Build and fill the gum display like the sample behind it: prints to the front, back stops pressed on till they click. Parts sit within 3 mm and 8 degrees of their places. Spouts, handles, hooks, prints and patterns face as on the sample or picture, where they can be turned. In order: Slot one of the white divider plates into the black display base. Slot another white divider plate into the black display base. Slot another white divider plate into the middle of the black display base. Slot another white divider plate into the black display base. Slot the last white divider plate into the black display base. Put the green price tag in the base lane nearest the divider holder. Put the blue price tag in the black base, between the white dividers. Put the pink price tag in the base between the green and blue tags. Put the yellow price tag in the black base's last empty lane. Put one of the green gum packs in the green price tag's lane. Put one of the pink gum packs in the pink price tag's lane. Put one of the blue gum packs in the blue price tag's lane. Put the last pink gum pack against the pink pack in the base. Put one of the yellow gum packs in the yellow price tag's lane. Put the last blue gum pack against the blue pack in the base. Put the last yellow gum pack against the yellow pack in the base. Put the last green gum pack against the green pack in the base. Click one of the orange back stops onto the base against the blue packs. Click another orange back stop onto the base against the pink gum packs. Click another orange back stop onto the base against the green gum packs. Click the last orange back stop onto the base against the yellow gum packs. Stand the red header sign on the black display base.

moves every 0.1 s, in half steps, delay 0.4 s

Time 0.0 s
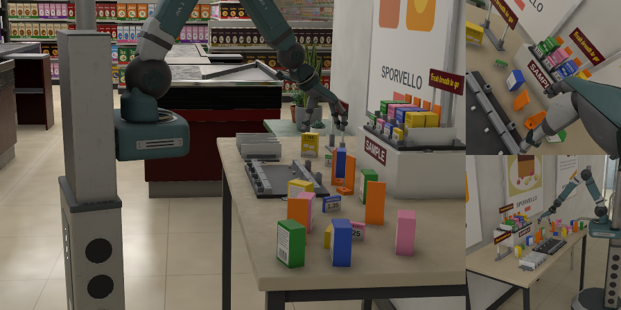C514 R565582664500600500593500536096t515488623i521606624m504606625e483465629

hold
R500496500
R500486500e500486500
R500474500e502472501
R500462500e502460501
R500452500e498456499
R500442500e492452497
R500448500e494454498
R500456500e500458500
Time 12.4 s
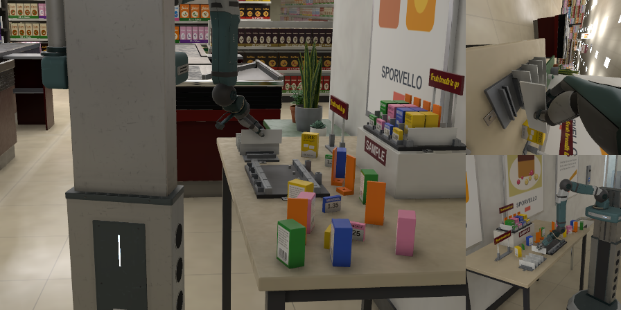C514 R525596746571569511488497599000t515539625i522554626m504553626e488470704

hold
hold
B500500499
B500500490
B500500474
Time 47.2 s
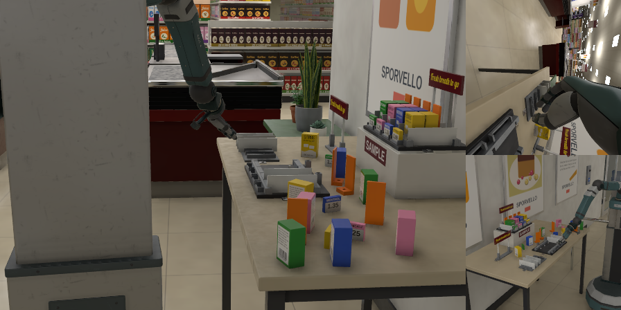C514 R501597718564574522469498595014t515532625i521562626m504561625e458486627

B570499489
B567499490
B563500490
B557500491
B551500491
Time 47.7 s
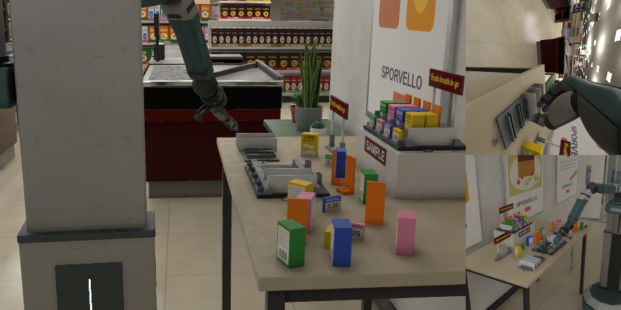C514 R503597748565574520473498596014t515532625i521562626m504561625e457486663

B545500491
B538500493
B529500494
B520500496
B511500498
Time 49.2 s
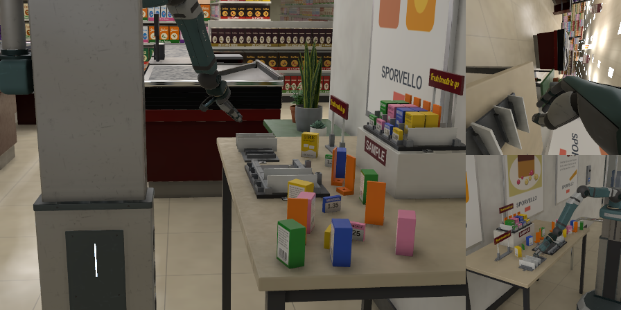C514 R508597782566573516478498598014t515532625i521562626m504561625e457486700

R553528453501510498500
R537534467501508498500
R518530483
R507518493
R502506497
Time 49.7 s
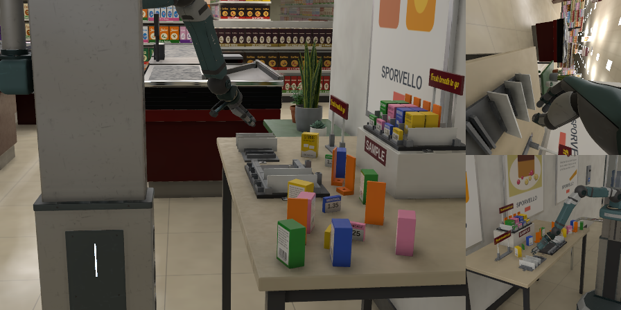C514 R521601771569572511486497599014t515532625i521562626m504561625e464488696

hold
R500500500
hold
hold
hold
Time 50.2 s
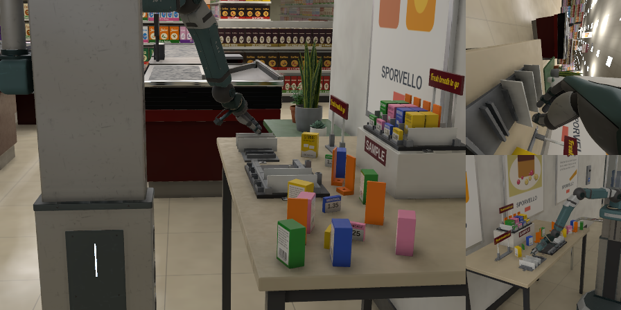C514 R523605769569571511488497599014t515532625i521562626m504561625e465492695

hold
R502514501
R502528501
R502536501
R499536502
R499532502
R500526500
R498516499
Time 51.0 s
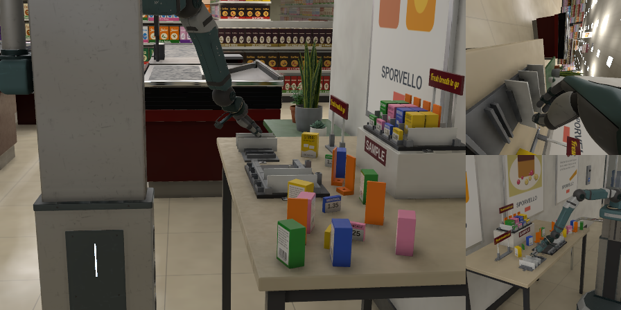C514 R524610769569571510488497599014t515532625i521562626m504561625e466497696

R500506500
hold
hold
Rt500506500i500494500m500495500
hold
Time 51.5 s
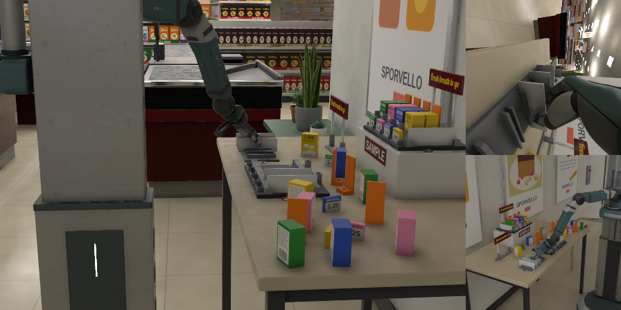C514 R524616769569571511488497599014t515532625i521562626m504561625e466503696

Rt500506500i500494500m500495500
Rt500506500i500493500m500495500
Rt500505500m500495500
Rt500502499i500497499m500497500
R500498500t500507498i499495498m501499499
R500488500t501510496i499495497
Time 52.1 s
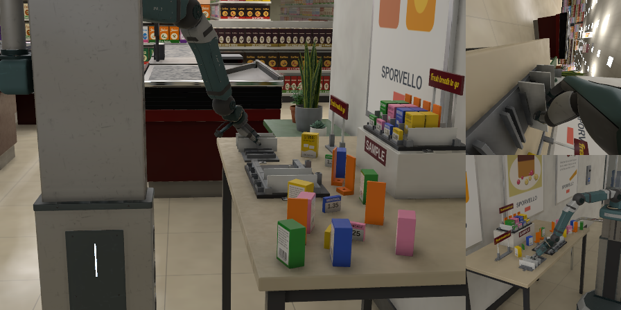C514 R524616769569571511488497599002t515538625i521555626m504556625e466503696

R500474500i499497498
R500458500t501510497i500497498m500499499
R501448503i500497498
R508442513
R516444520
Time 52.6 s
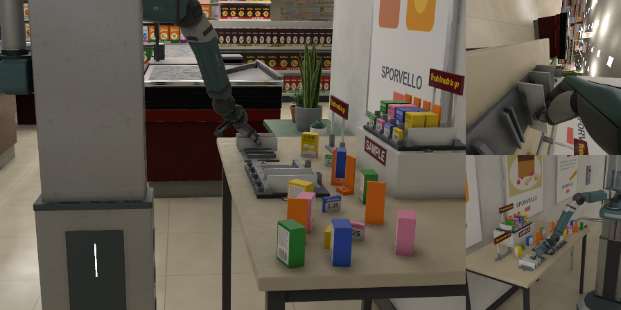C514 R524614769569571511488497599000t515538625i521552626m504554625e466500696

R518462524
R517482521
R512494515
hold
hold
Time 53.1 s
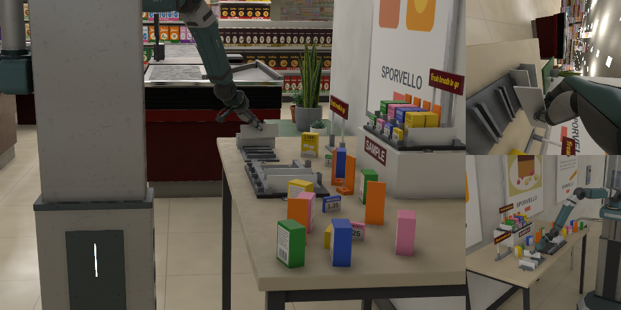C514 R526600773569571511488497599000t514538625i521551626m504554625e465491695

hold
B497500500
B489500499
Rt503510497i500499499 B478500498
B466500496
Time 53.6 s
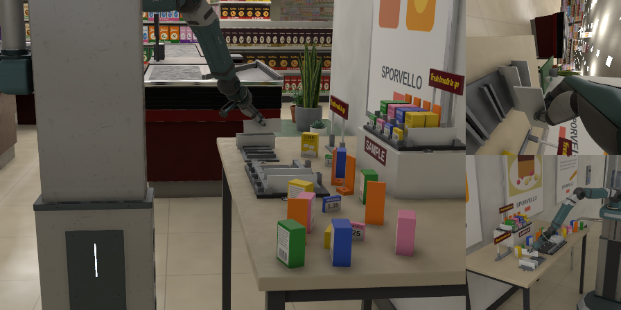C514 R528599775569571511488497599000t514538625i521551626m504554625e465492695

B455500495
B447500494
B440500494
B436500493
B433501493
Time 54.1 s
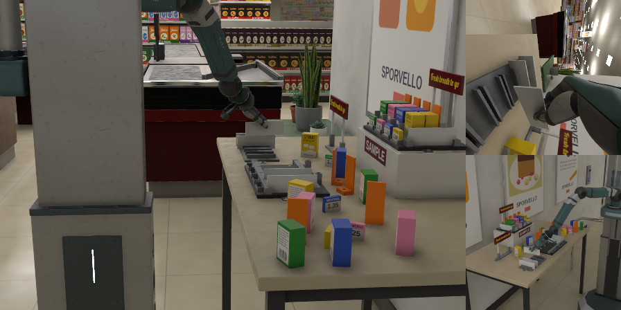C514 R530600760569571510489497599000t515538625i521551626m504554625e467492681

B433501492
B435500494
B440500496
B447500495
B456500494
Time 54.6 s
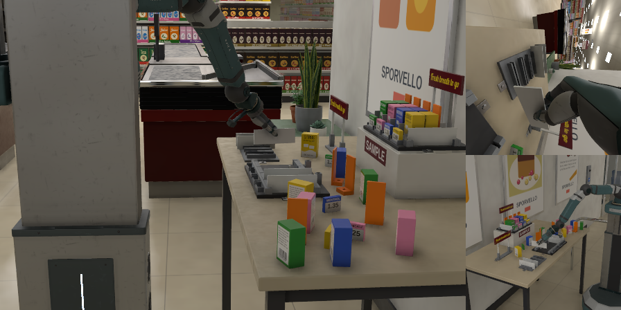C514 R537599719570571508492497600000t515538625i521551626m504554625e472492646

B466500496
B476500497
B488500499
hold
hold
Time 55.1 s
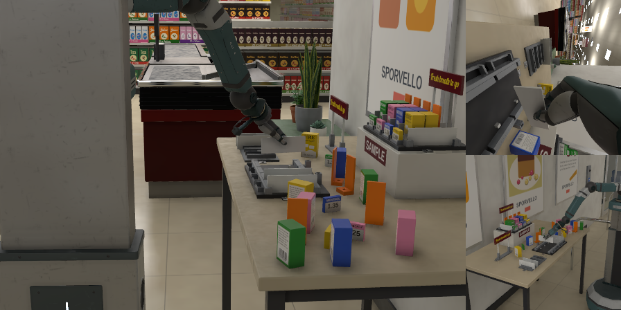C514 R541599693570571507493497600000t515538625i521551626m504554625e474492619

hold
hold
R497500479503502499500
R491506463506506502500
R488520449508508503500
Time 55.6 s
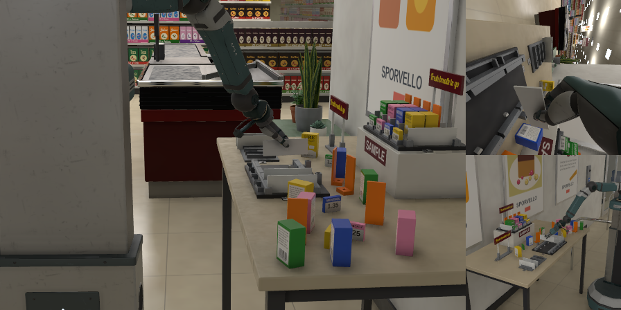C514 R541600692570571507493497600000t515538625i521551626m504554625e475492616

R491532446509508501500
R494540462504506501500
R498538484
R501524496
hold
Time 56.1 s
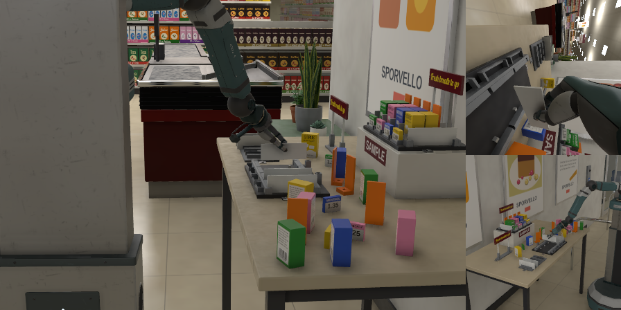C514 R539603682569572507499492600000t515538625i521551626m504554625e476490614

hold
R498500499
hold
hold
hold
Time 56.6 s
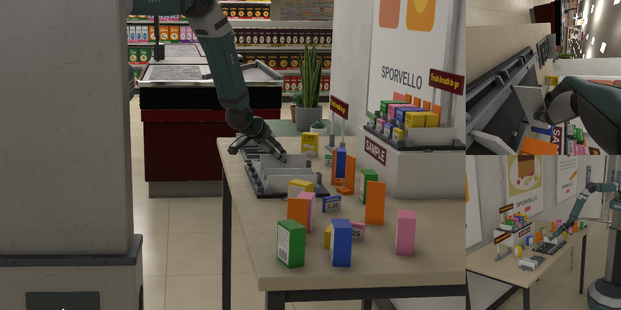C514 R538609680569572507500491600000t515538625i521551626m504554625e477494614

hold
R502502501
R501508503501500498500
R500516500
R500522500
R502524501
R498524499
R496516499
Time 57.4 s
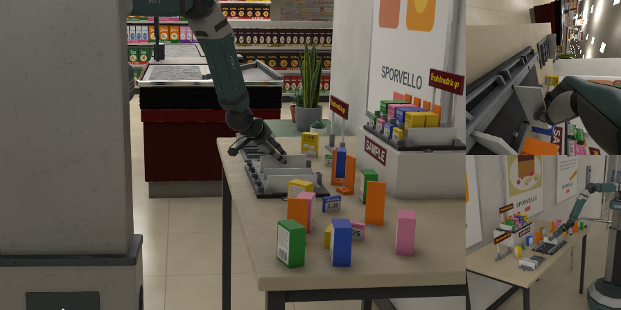C514 R538610680570571507499491600000t515538625i521551626m504554625e477496615

hold
hold
hold
hold
hold
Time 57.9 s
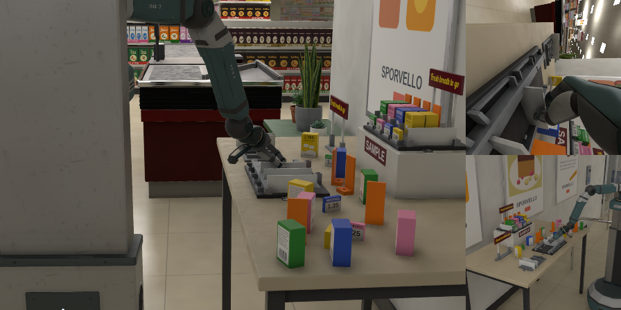C514 R538615680570571507499491600000t515538625i521552626m504554625e477500615

hold
Rt502505499i500499500m500499500
R500500500t499500500i500501500m500499500
Rt500498500i500502501m500502500
Rt500496500i500504501m500505500
Rt501493499i500516501m500509500
Ri500518500m500505500
Rt501498499i500508498
Ri500499498
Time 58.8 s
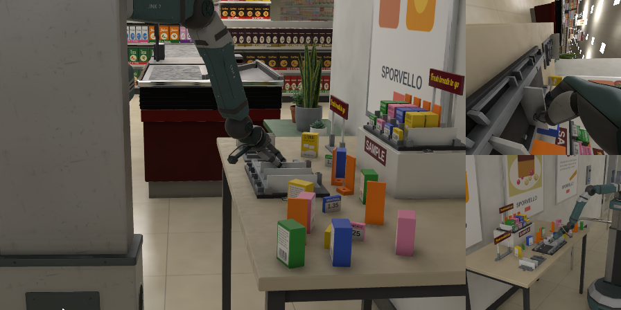C514 R538615680570571507499491600003t514536625i521552626m504555625e477500615

R500492500t500502500
R499478502498498499500
R496464502497498498500
R496450502497496498500
R494452501497496498500
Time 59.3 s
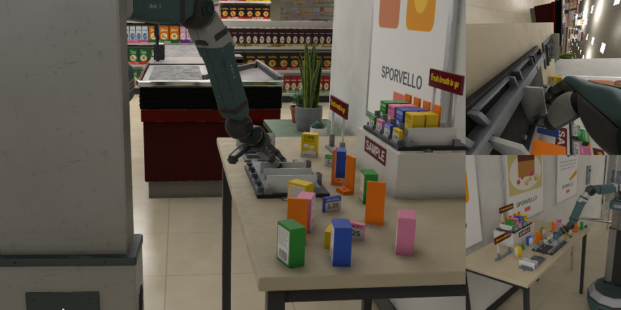C514 R538614680570571507499491600016t515531624i521563625m504561625e477500615

R496460502497496498500
R497476501
hold
hold
hold
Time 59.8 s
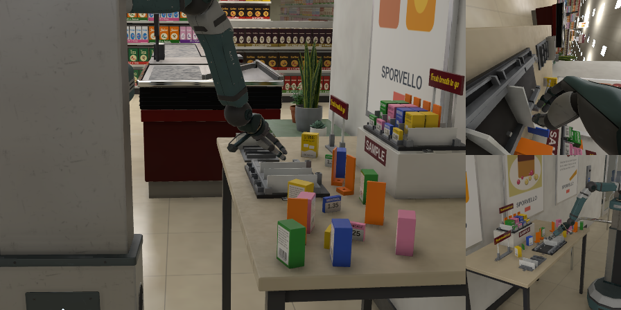C514 R537603681571570507496494600015t515532625i521562625m504561625e476489614

hold
hold
R503500499
hold
hold
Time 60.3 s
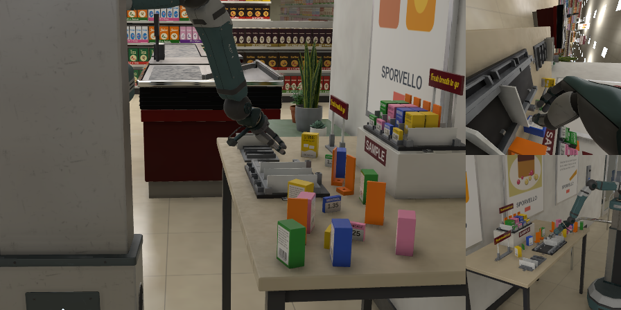C514 R537602681571570507496494600015t515532625i521562625m504561625e476488614

hold
hold
B506500500
B515500501
B526500502
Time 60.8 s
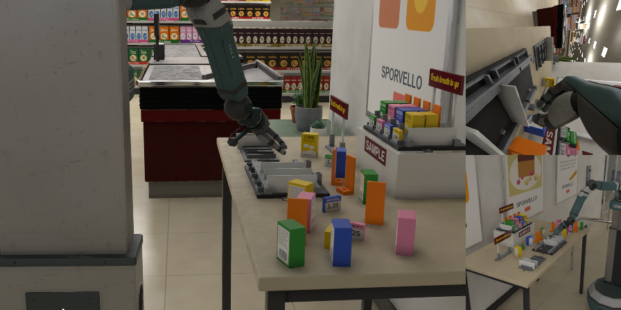C514 R538602681571570507496494600015t515532625i521562625m504561625e476488614

B536500504
B546500505
B554500506
B560500506
B565501507
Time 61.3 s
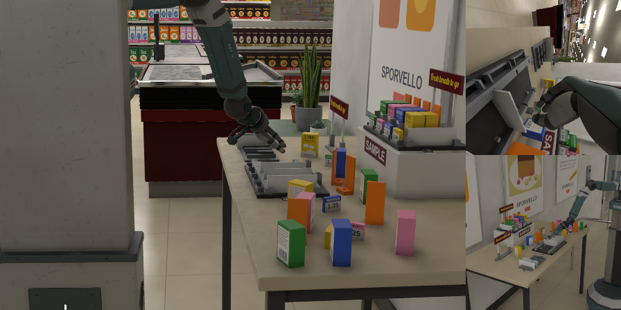C514 R537602689571570507496494600015t515532625i521562625m504561625e475488624

B567501507
B569500506
B568500504
R500500500 B566500506
B561501507
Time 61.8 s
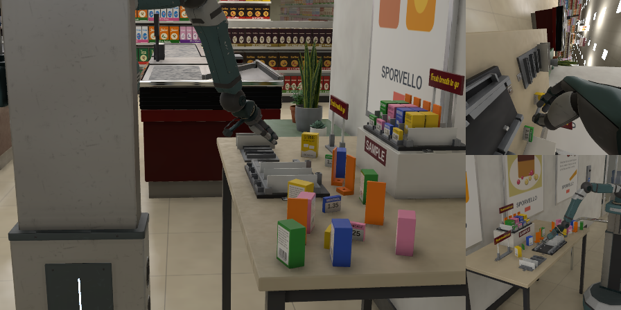C514 R532602722571570509493494600015t515532625i521562625m504561625e471488658

R499498497500500500500 B556501506
B548500504
R501498498 B540500502
B529500503
B519500502
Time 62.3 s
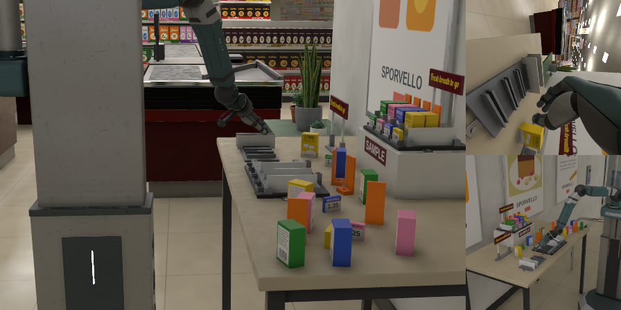C514 R526602760571570510491494599015t515532625i521562625m504561625e467488693

B509500500
hold
hold
hold
hold
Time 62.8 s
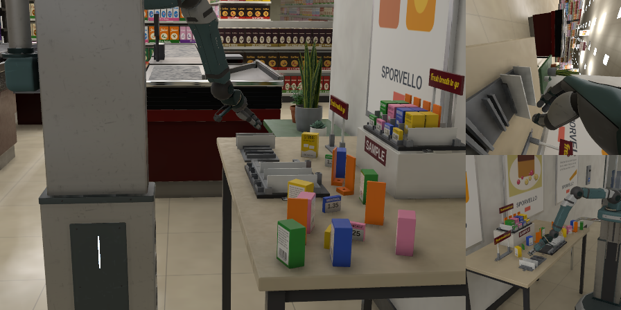C514 R523602777571570511490494599015t515532625i521562625m504561625e466488707

R496504509497498501500
R493508517494496501500
R493514517
R496518509497498501500
R499512504
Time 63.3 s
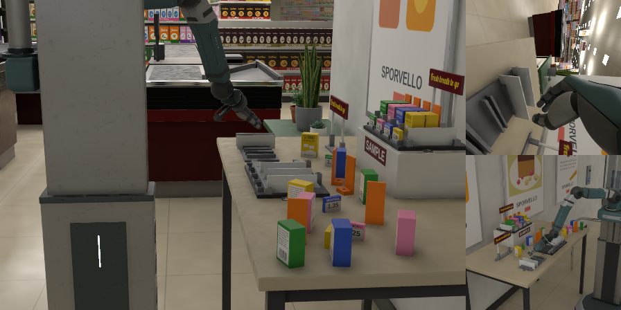C514 R523602777571570511490494599015t515532625i521562625m504561625e465488707

hold
hold
hold
hold
hold
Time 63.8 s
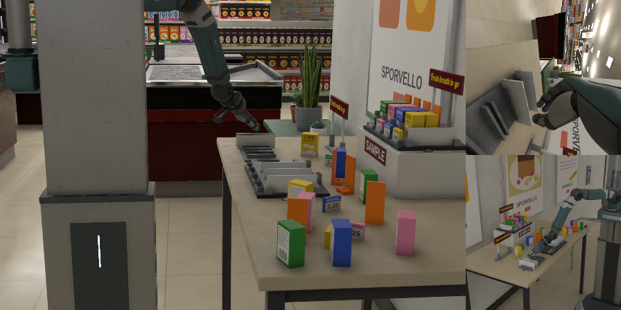C514 R523605780570571510488497599015t515532625i521562625m504561625e465491708

R497498501
hold
hold
hold
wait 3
R502512501
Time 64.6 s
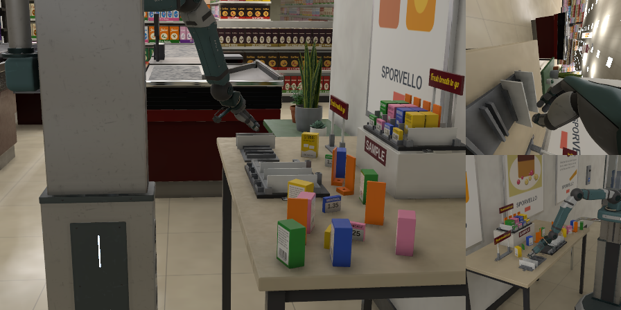C514 R522605780570571511488497599015t515532625i521562625m504561625e465491708

R504522501501500498500
R504532501
R502536501
R500538500
R500534500
R499520502
hold
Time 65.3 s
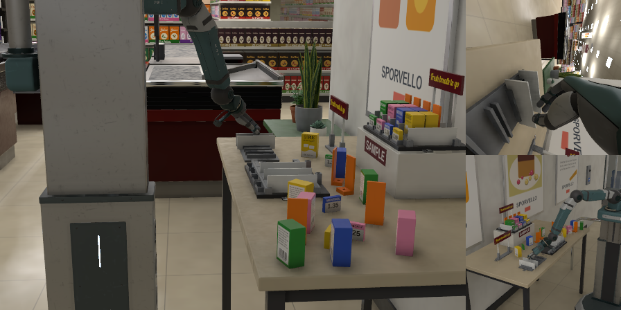C514 R523610780570570511488497599015t515532625i521562625m504561625e465498708

hold
hold
Rt500505500i500496500m500496500
hold
Rt500505500i500496500m500496500
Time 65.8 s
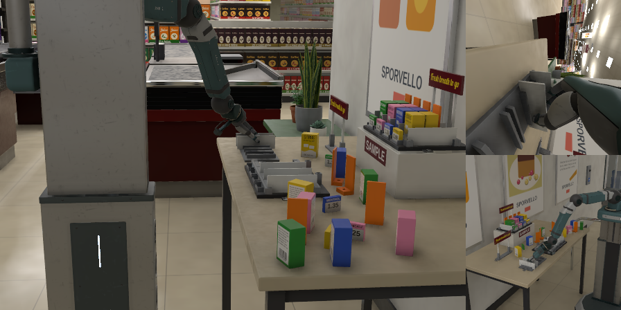C514 R523616781570570511488497599015t515532625i521562625m504561625e465502709

Rt500505500i500496500m500495500
Rt500505500i500496500
Rt500505500i500495500m500495500
Rt500500499i500495500m500501500
Rt500504498i500499499m500499499
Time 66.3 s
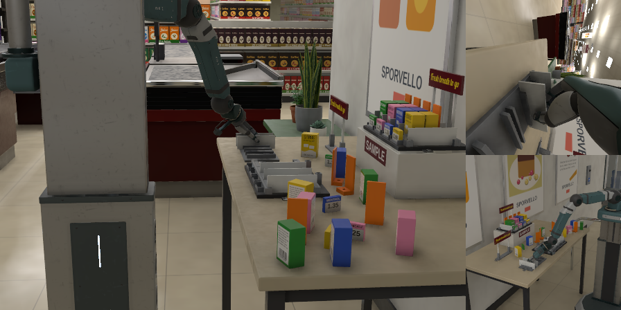C514 R523616781570570511488497599003t515538625i521557625m504556625e465502709

Rt501509497i500497498m500498498
Rt501511497m500497499
Rt501509498
Ri499496499
R500498500
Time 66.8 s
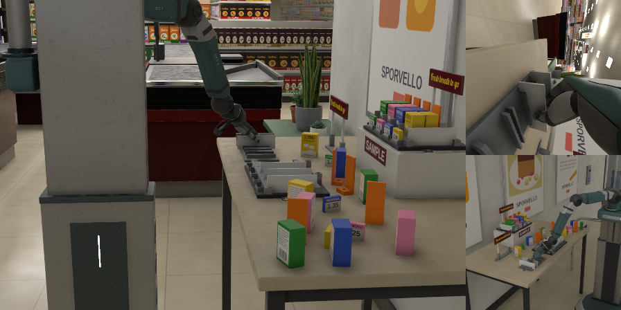C514 R523616781570570511488497599001t515539624i521555625m504555625e465502709

R500488500
R500474500
R500458500
R503448502
R511442509
R519442515
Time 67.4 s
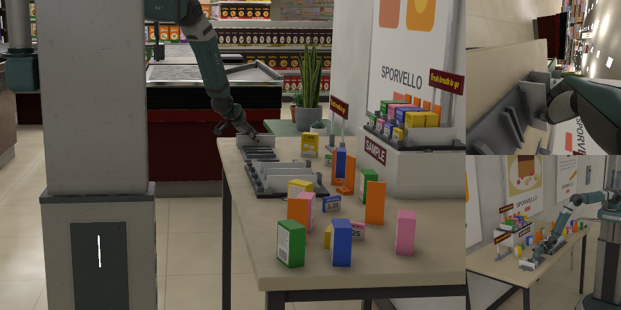C514 R523614781570570511488497599000t515540625i521555626m504555626e465500709

R523462516500502500500
R522482514
R515494510
hold
hold
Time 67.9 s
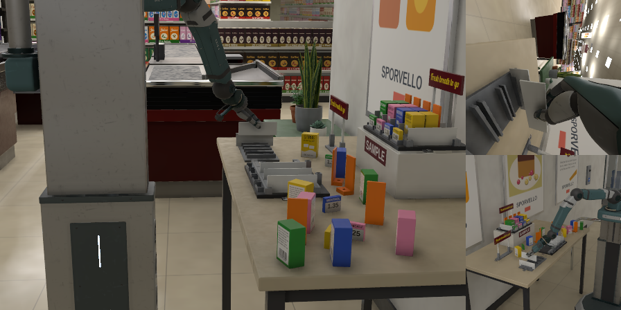C514 R525601783570570511488497599000t515540625i521555626m504555626e465490708

hold
R499490519499498502500
R502480537497496501500
R501484546497496501500
R500492543499496502500
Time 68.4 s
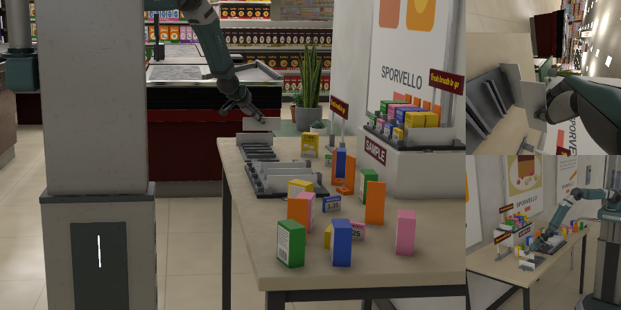C514 R528599785570570510489497599000t515540625i521555626m504555626e465490707

R498498528t500507498i500495498
R498498511500498500500
hold
hold
hold
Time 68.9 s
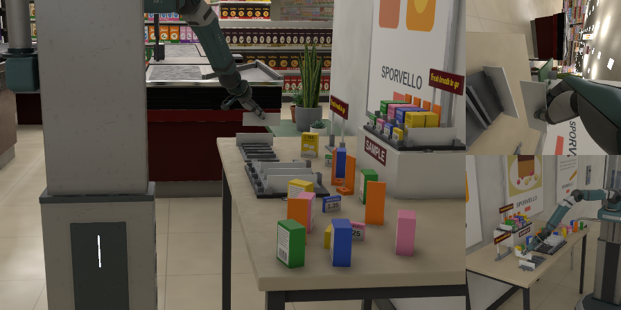C514 R528597794569571511486498599000t515540625i521555625m504555626e464494709

B495500500
R500500500 B486500500
B476500500
B467500500
B458500500
B450500500
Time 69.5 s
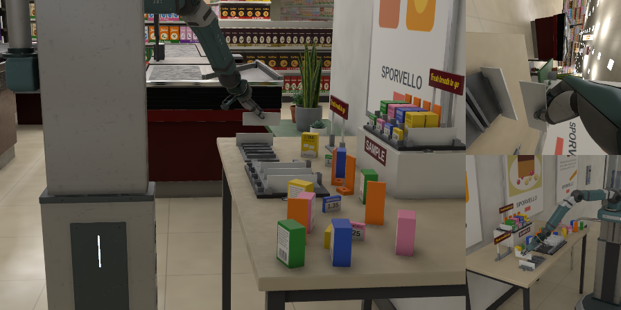C514 R528597793570571511486499599000t515540625i521555625m504555626e464494707

B443500500
B438500499
B434500499
B431500500
B430500500
